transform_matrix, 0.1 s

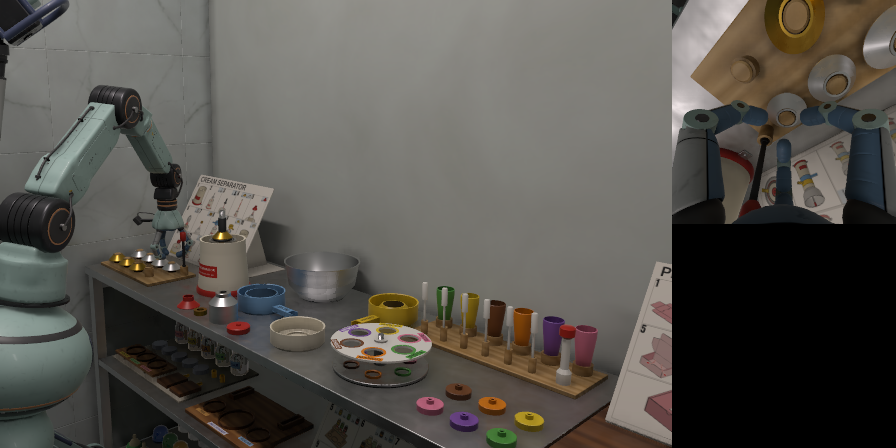R 444 304 56, 0 0 -100, 94 34 0, 40, tips 0 -28 133, 24 14 133, -24 14 133. Base. Camera -517 -1433 567, 68 71 -20, 72 -69 1
matrix: -0.341 0.940 0.000 0.444 0.940 0.341 0.001 0.304 0.001 0.000 -1.000 0.056; gripper: 0.040; thumb: 0.000 -0.028 0.133; index: 0.024 0.014 0.133; middle: -0.024 0.014 0.133
base: 0.000 0.000 0.000

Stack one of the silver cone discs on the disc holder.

matrix: -0.341 0.940 0.000 0.446 0.940 0.341 0.001 0.303 0.001 0.000 -1.000 0.053; gripper: 0.039; index: 0.024 0.014 0.132; middle: -0.024 0.014 0.132
